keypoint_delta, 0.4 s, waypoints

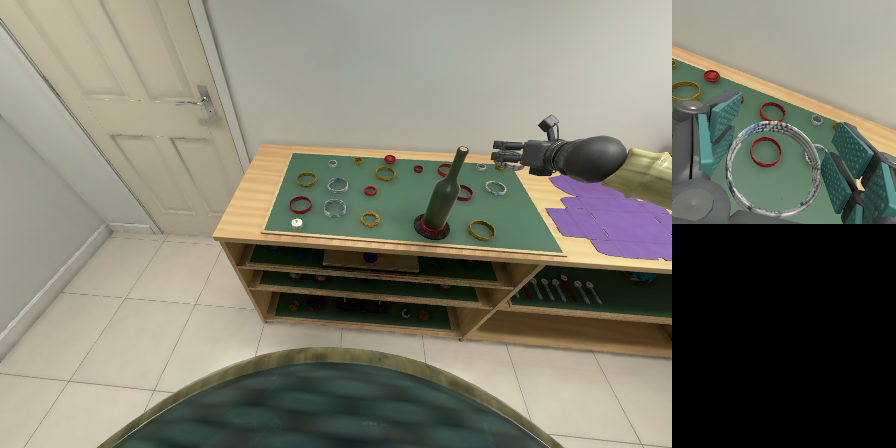R 486 393 627, -2 46 89, 100 0 2, 82. Base. Camera 687, 0 74 67, 100 0 0

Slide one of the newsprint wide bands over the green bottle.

R400421485474500481462500511 B500500500
